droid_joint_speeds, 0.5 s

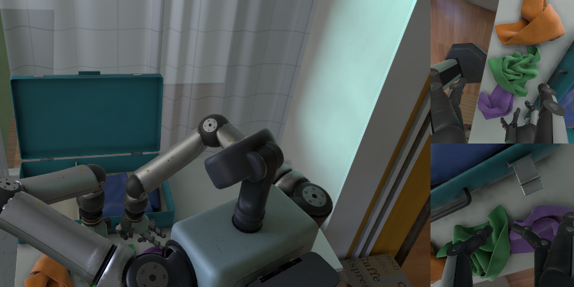R joints 102 -6 -129 88 -56 2 -46, 527 26 88, 20 -8 -98, -63 -78 -6, 32, tips 0 -26 145, 23 102 130, 0 24 147, -23 102 129. L joints 114 39 -124 120 -65 7 -21, 456 196 185, 0 -1 -100, 99 -13 0, 126, tips 0 76 145, 23 -103 129, 0 -73 147, -23 -102 129. Torso joints 775. Base. Camera -421 541 1320, 61 -53 -59, -57 -81 13

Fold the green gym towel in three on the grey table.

[-0.23, 0.01, 0.06, -0.21, -0.09, -0.18, -0.41, 0.74, 0.000, 0.000, 0.000, 0.000, 0.000, 0.000, 0.000, 0.000, 0.000, 0.000, 0.000, 0.000, -0.02, 0.00, -0.01, -0.01, 0.01, -0.02, 0.00, 0.00, 0.000, 0.000, 0.000, 0.000, 0.000, 0.000, 0.000, 0.000, 0.000, 0.000, 0.000, 0.000, 0.010, 0.000, 0.000, 0.000]
